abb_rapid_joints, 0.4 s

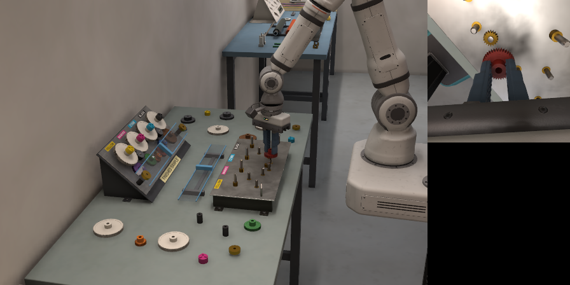R joints -11 14 135 0 32 -53, 409 71 95, 0 0 -100, 90 -44 0, 16. Torso joints 503. Base. Camera 105 1619 823, 28 -87 -41, -96 -29 -3
MoveAbsJ [-11.3,13.6,134.8,0.4,31.8,-53.1], vmax, fine, tool0;
g_MoveTo 16.5;
Set_torso [503.3];
Set_base [0.0,0.0,0.0];

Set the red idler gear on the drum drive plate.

MoveAbsJ [-11.2,15.0,135.2,0.4,29.9,-53.2], vmax, fine, tool0;
g_MoveTo 0.0;
